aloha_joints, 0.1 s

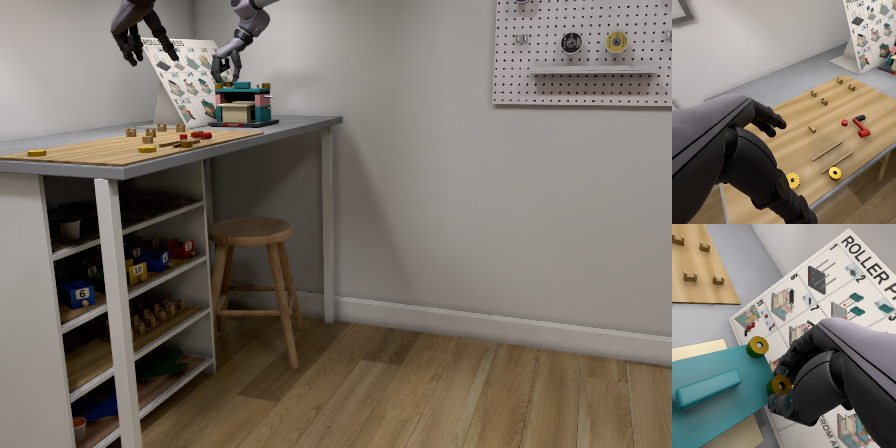R joints -5 43 77 77 -54 -61, 388 -501 935, -2 0 -100, 80 60 -2, 19, tips 15 29 124, 22 64 125, 5 63 125, -12 42 56, -28 40 51. L joints -55 15 135 38 -46 -7, 160 200 1010, -12 -41 -90, -98 22 3, 96, tips 15 10 124, 26 -104 125, 5 -104 126, -11 -40 66, -27 -38 59. Torso joints 774. Base. Camera -689 1386 998, 34 -91 -24, -94 -35 -1
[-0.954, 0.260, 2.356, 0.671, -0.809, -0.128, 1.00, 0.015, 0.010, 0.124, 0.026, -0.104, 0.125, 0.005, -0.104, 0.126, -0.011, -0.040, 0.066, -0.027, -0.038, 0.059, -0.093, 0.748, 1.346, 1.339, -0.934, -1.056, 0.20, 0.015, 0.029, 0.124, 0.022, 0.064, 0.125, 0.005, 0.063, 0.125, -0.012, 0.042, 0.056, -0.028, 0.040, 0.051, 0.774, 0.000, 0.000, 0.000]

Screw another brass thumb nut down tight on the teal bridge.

[-0.956, 0.259, 2.356, 0.669, -0.807, -0.129, 1.00, 0.015, 0.011, 0.123, 0.026, -0.105, 0.125, 0.005, -0.103, 0.126, -0.012, -0.040, 0.065, -0.027, -0.038, 0.059, -0.238, 0.708, 1.508, 0.992, -0.683, -0.443, 0.04, 0.017, 0.044, 0.120, 0.021, 0.055, 0.123, 0.005, 0.056, 0.122, -0.012, 0.042, 0.056, -0.027, 0.039, 0.052, 0.774, 0.000, 0.000, 0.000]
